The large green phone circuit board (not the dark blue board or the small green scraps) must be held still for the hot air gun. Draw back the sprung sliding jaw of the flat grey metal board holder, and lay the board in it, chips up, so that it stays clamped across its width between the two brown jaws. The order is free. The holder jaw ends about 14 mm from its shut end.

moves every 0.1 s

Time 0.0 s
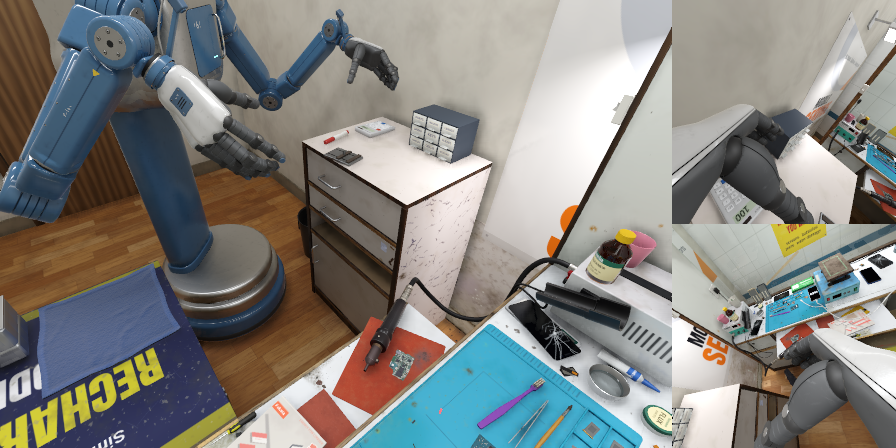C537 R461571424562555556538542417136t521485675i530648677m506649678r482650673l460647646e329603413 L532587580505557418400497491137t521515675i530352677m506351678r482350673l460353646e420625663

R499499501 L499499501
Ri499500500m500497500
Ri497500500m500473498r500485502l500497502
Ri494500500m501438479r501441491l502469509
Ri493500499m502423446r502416458l509424494
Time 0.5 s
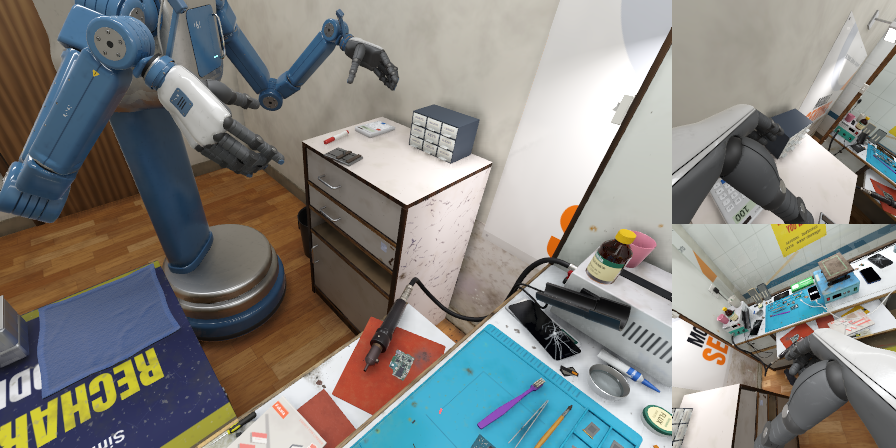C537 R461571423562555556538542417119t521485675i525648677m506601667r483609671l461627654e329603413 L532587580505557418400497491137t521515675i530352677m506351678r482350673l460353646e420625663

Rm503444439r503429424l511413454
Rm502476456r501467433l506445432
Rm501495483r501494465l502484452
Rm500498491l499503479
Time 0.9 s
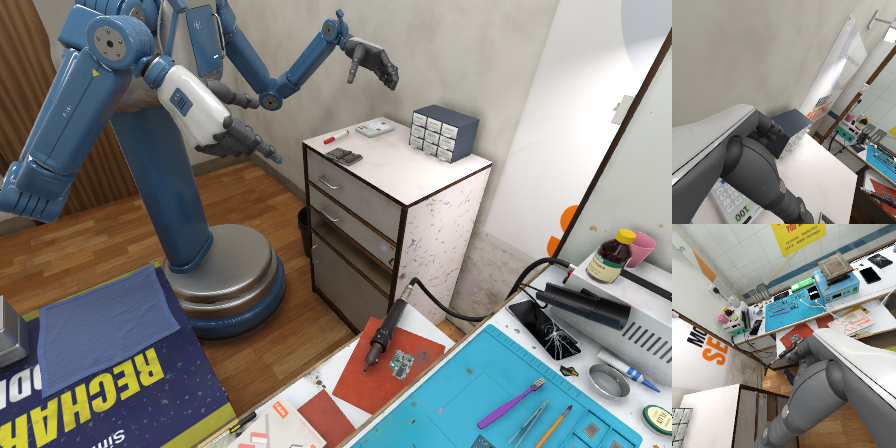C537 R461571423562555556538542417097t521484675i522643678m509562612r485557596l469554591e329603413 L532587580505557418400497491137t521515675i530352677m506351678r482350673l460353646e420625663

Rm500500494r501500498l501502495
Rm500500495l501501496 Li499500500m500502500
Rl501500498 Li497500500m500527498r500515502l500503502
Rl500500498 Li494500500m501563479r501559491l502531509
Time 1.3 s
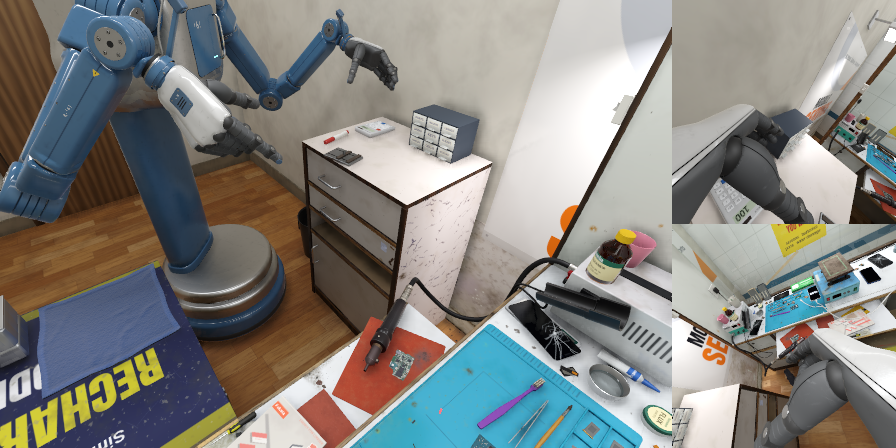C537 R461571423562555556538542417097t521484675i522643678m509562606r486557594l470555586e329603413 L532587580505557418400497491135t521515675i528352677m506368677r482360674l460355647e420625663

Li493500499m502577446r502584458l509576494
Lm503556439r503571425l510587454
Lm502523456r501533433l506555433
Rl501500500 Lm501505483r501506465l502516452
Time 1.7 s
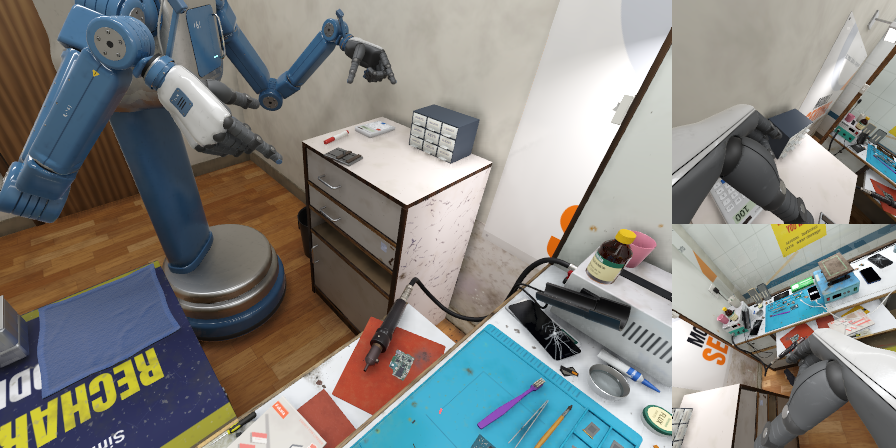C537 R461571423562555556538542417097t521484675i522643678m509562606r486557594l469556585e329603413 L532587580505557418400497491098t521516675i522357678m509438613r485443599l469447597e420625663

Lm500502491r501500491l500498479
Ri499501500 Lm500500494r501500497l501500495
R501501500498501500500t500503501i499498500 Lm500500495l501500497
R505506497494502501500t500507501i500494500 Ll501500497
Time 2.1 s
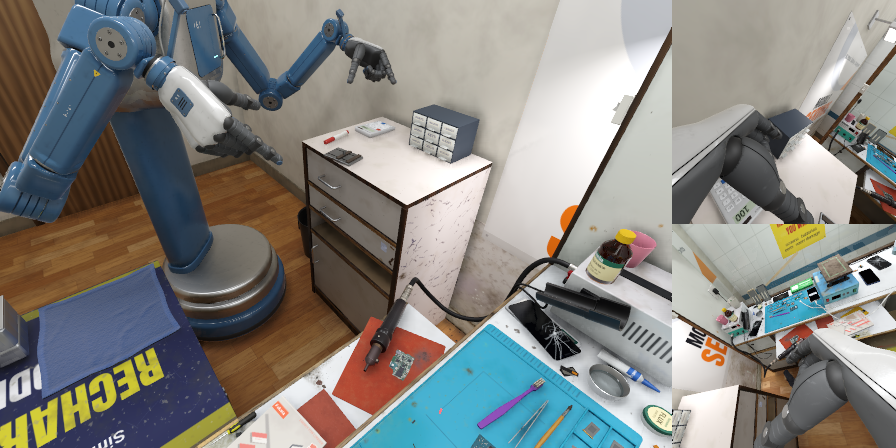C537 R462572423562557554537540416095t522486676i521642678m509562606r486557594l470556585e329603413 L532587580505557418400497491097t521516675i522357678m509438606r486443594l470446587e420625663

R510513494490504502500t500510501i500491500 Ll501499498
R515519490486507503500t500511501i500491500
R518523488484509503500t500510500i500491500 Ll500499499
R520524487483509502500t500510500i500490500
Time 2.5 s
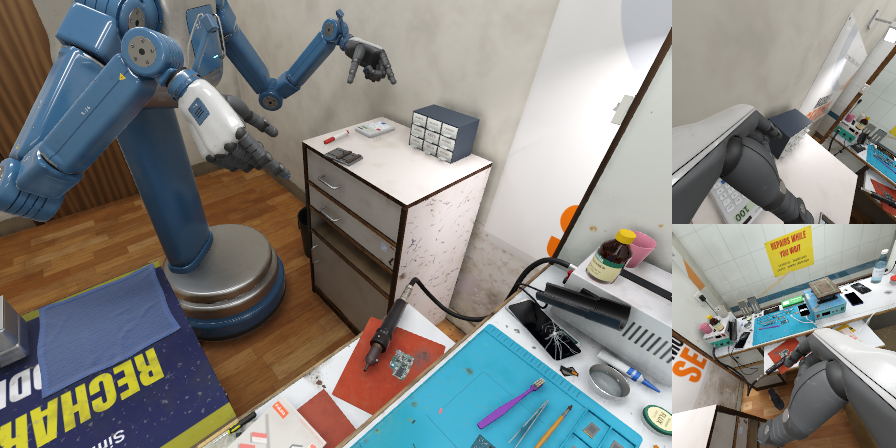C537 R469582417563568536527524407075t522500677i521629678m509562606r486557594l470556585e330599409 L532587580505557418400497491097t521516675i522357678m509438606r486443593l470445585e420625663

R520525486483509502500t500511500i500489500
R521526486483510503500t500511500i500489500e514488484
R522528485483510503500t500511500i500489500e520488484
R524530484483510502500t500510500i500489500e525492487
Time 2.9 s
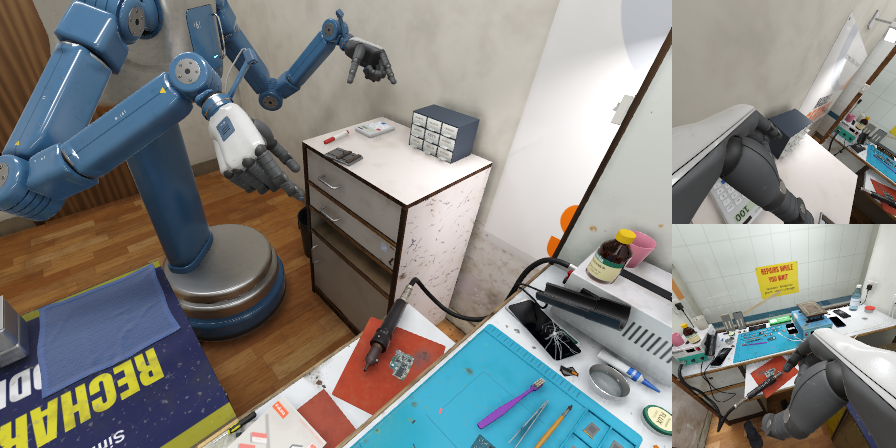C537 R479594409563577510514501401054t522513677i521615678m509562606r486557594l470556585e335595404 L532587580505557418400497491097t521516675i522357678m509438606r486443593l470444585e420625663

R525532483484511502500t500510500i500489500e530499492
R527534482485512502500t500510500i500495500e536506497
R528535480486512501500t500510500i500496500e539514504
R529536479487512501500t500503499i500494499m500500499r500501499l500500499e540521511
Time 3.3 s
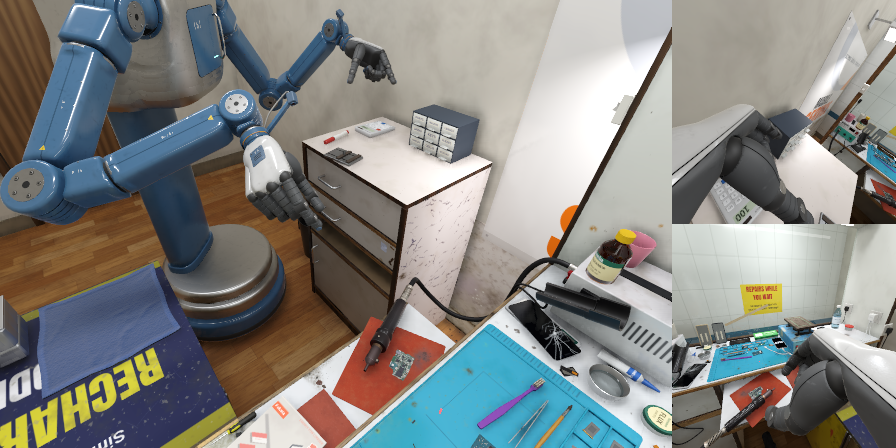C537 R490610398560578483498480402038t522525677i522607678m509562606r486557594l470556585e348596403 L532587580505557418400497491097t521516675i522357678m509438606r486443593l470444585e420625663

R530536478489512501500t501513498i502482497m500500496r500501496l500500497e541524516
R531535478492512501500t499500500i500499500m501500500r500501500l501500500e541525520
R531535477495512500500t500504500i500499500m500500501r500500501l501500500e542524522
R531534476499512500500t499496501i498509501m500500503l500500502e543522523
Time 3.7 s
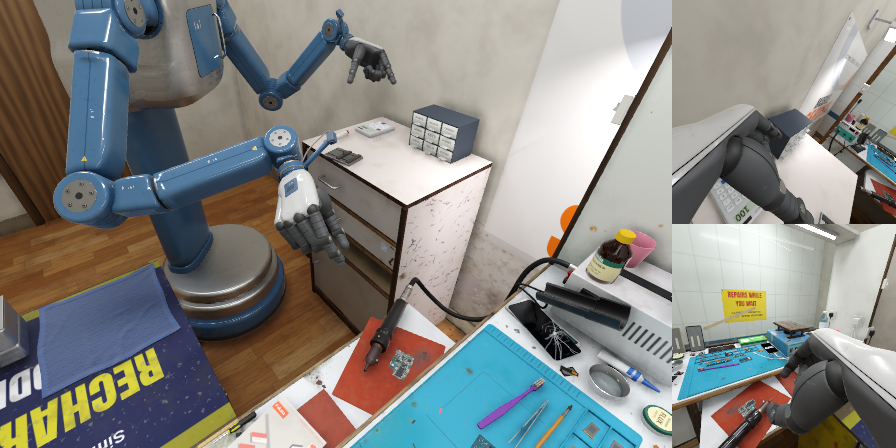C537 R503625387554577465482470406031t521529676i522601677m509562605r486557594l470556584e365606410 L532587580505557418400497491097t521516675i522357678m509438606r486443593l470444585e420625663

R531533474503513500500e545519523
R532531472507513500500i499504501e548514523
R532532472511513501500e551509523
R532532473513512502500e554504522
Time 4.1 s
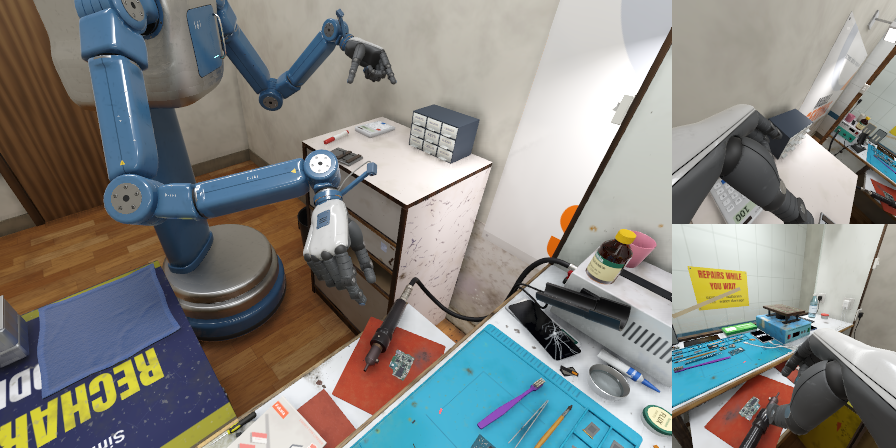C537 R516640375546582466465481408035t521527677i521606678m509561606r486557594l469556585e384612419 L532587580505557418400497491097t521516675i522357678m509438606r486443593l470444585e420625663

R531533474513512503500e557499521
R529535475513512505500
R526536478512510506500
R523534481511508507500
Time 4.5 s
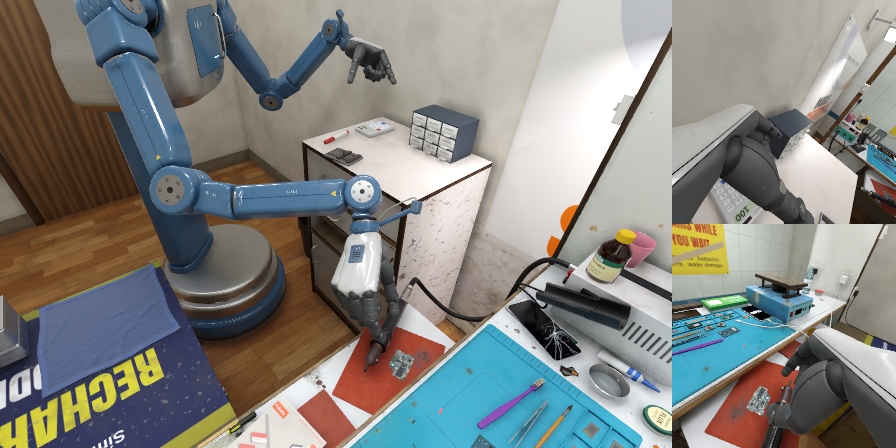C537 R528657365535591476452495412035t521527677i521606678m509561606r486557594l469556585e407610427 L532587580505557418400497491097t521516675i522357678m509438606r486443593l470444585e420625663

R519532485510506508500
R515526490508504508500
R510521495506502506500
R505513497504501504500
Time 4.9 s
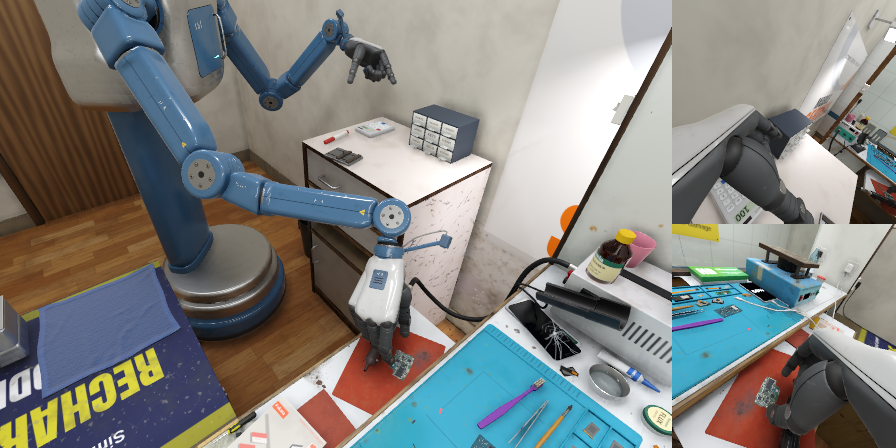C537 R533669361524596485448500414035t521527677i521606678m509561606r486557594l469556585e425601432 L532587580505557418400497491097t521516675i522357678m509438606r486443593l470444585e420625663

R502506500502500502500
R500500501501500501500
hold
hold
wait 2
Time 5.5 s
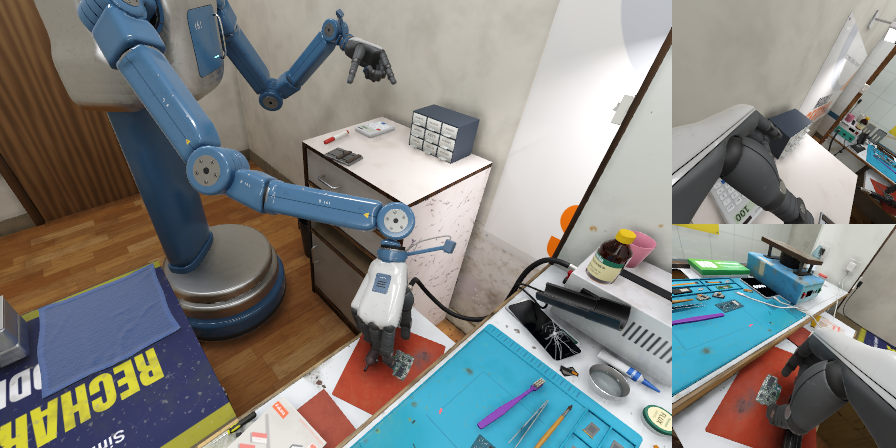C537 R534670361522597487448500414035t521527677i521606678m509561606r486557594l469556585e428599433 L532587580505557418400497491097t521516675i522357678m509438606r486443593l470444585e420625663

hold
R498497501
hold
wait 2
R499498500
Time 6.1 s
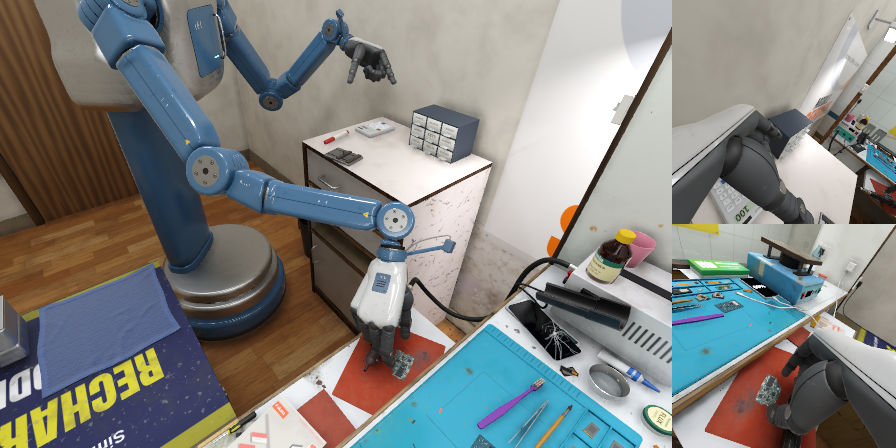C537 R533670361522597487448500414035t521527677i521606678m509561606r486557594l469556585e428600433 L532587580505557418400497491097t521516675i522357678m509438606r486443593l470444585e420625663

R499500499
R500501497
R500502497
R500501497
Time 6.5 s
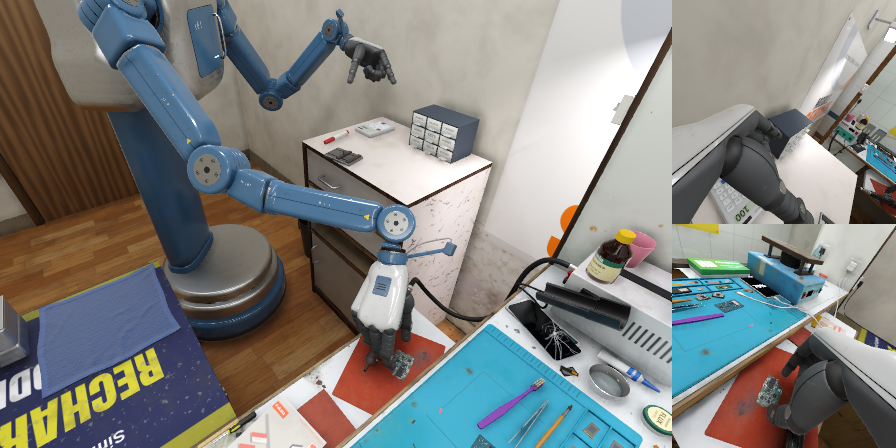C537 R534671360522597487448500414035t521527677i521606678m509561606r486557594l469556585e429599433 L532587580505557418400497491097t521516675i522357678m509438606r486443593l470444585e420625663

R500502498
R500501498
R500502498
R500503498
